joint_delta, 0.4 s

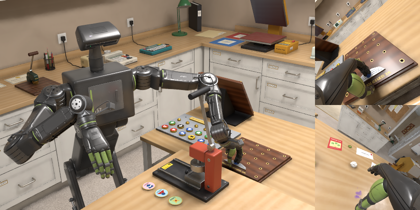R joints 71 43 -45 112 -125 103 -131, 504 -206 1114, 0 0 -100, 100 0 0, 96, tips 15 -12 123, 21 106 124, 4 106 125, -13 107 122, -28 104 102. L joints 76 61 -103 90 57 -91 140, 434 468 843, 2 -2 -100, 22 -97 2, 34, tips 14 -22 124, 23 -71 124, 6 -71 124, -10 -40 66, -22 -39 59. Torso joints 451. Base. Camera 1567 -609 1822, -79 47 -40, 52 85 -4

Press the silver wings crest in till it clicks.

R501500500500500501500500t500500500 L505509506510509497490507t501502500i501495502m500495502r500500500l500500500 B500500500
